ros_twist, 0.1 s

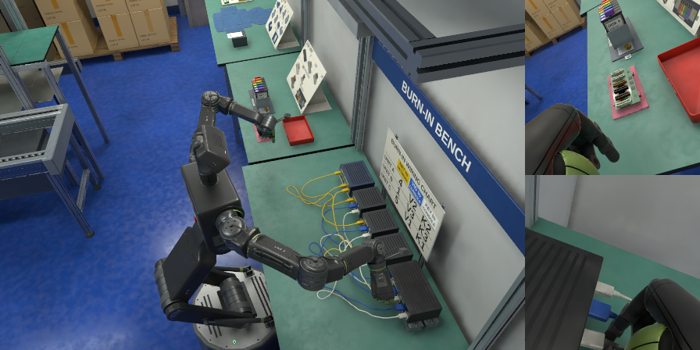R 503 -547 73, 23 -9 -97, -36 -93 0, 0, tips 10 42 123, 16 56 126, 6 45 63, -10 43 56, -22 41 51. L 426 404 171, 17 1 -99, 1 -100 0, 9, tips 15 -30 124, 15 -64 125, 6 -43 74, -10 -41 66, -21 -39 60. Base. Camera -103 -1103 1498, 21 68 -70, 93 -37 -8

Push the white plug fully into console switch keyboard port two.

right_twist: {linear: {x: -0.017, y: 0.005, z: -0.002}, angular: {x: 0.00, y: 0.00, z: 0.00}}
right_gripper: {position: 0.000}
right_thumb: {thumb_x: 0.000, thumb_y: 0.000, thumb_z: 0.000}
right_index: {index_x: 0.000, index_y: 0.000, index_z: 0.000}
right_middle: {middle_x: 0.000, middle_y: 0.000, middle_z: 0.000}
right_ring: {ring_x: 0.000, ring_y: 0.000, ring_z: 0.000}
right_little: {little_x: 0.000, little_y: 0.000, little_z: 0.000}
left_twist: {linear: {x: 0.000, y: 0.000, z: 0.000}, angular: {x: 0.00, y: 0.00, z: 0.00}}
left_gripper: {position: 0.008}
left_thumb: {thumb_x: 0.000, thumb_y: 0.000, thumb_z: 0.000}
left_index: {index_x: 0.000, index_y: 0.000, index_z: 0.000}
left_middle: {middle_x: 0.000, middle_y: 0.000, middle_z: 0.000}
left_ring: {ring_x: 0.000, ring_y: 0.000, ring_z: 0.000}
left_little: {little_x: 0.000, little_y: 0.000, little_z: 0.000}
cmd_vel: {linear: {x: 0.000, y: 0.000}, angular: {z: 0.00}}
